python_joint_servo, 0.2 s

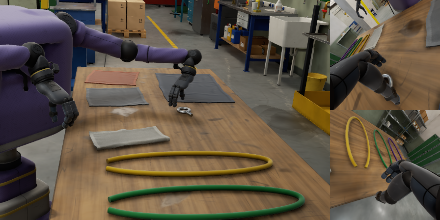R joints 97 34 -92 121 -127 86 -94, 476 -103 154, 0 -1 -100, 100 3 0, 37, tips 17 14 105, 26 67 107, 7 67 107. L joints 42 62 -18 52 96 -101 -101, 425 572 44, 0 -1 -100, -18 98 -1, 83, tips 16 11 104, 26 -92 107, 7 -92 107. Torso joints 359. Camera 1350 -832 592, -54 77 -33, 80 59 6
right.servo_j([1.688, 0.601, -1.600, 2.113, -2.208, 1.509, -1.633])
right.gripper.move(0.037)
right.move_thumb(0.017, 0.014, 0.105)
right.move_index(0.026, 0.067, 0.107)
right.move_middle(0.007, 0.067, 0.107)
left.servo_j([0.740, 1.076, -0.316, 0.901, 1.668, -1.766, -1.758])
left.gripper.move(0.083)
left.move_thumb(0.016, 0.011, 0.104)
left.move_index(0.026, -0.092, 0.107)
left.move_middle(0.007, -0.092, 0.107)
torso.move(0.359)

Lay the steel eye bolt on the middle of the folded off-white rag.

right.servo_j([1.687, 0.601, -1.600, 2.111, -2.208, 1.507, -1.635])
right.move_thumb(0.017, 0.014, 0.106)
right.move_index(0.026, 0.066, 0.107)
left.servo_j([0.905, 0.991, -0.388, 0.713, 1.573, -1.795, -1.853])
left.gripper.move(0.077)
left.move_thumb(0.016, 0.001, 0.107)
left.move_index(0.026, -0.086, 0.108)
left.move_middle(0.007, -0.089, 0.108)
